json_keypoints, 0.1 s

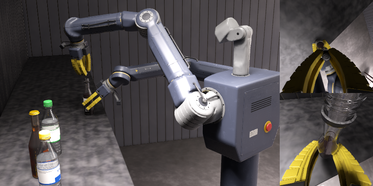R 698 307 1153, 59 49 -64, 64 -77 0, 41. L 696 316 1321, 22 -26 -94, 46 -82 34, 13. Camera -776 1113 1697, 76 -59 -28, -62 -79 -3
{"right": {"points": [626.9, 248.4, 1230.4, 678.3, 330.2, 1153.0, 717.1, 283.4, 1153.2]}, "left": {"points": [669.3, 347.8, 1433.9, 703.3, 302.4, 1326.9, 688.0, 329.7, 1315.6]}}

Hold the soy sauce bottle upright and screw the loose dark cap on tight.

{"right": {"points": [626.9, 248.3, 1230.2, 681.4, 326.5, 1152.9, 714.1, 287.1, 1153.1]}, "left": {"points": [667.4, 346.5, 1429.9, 698.6, 306.2, 1320.8, 688.9, 323.5, 1313.7]}}
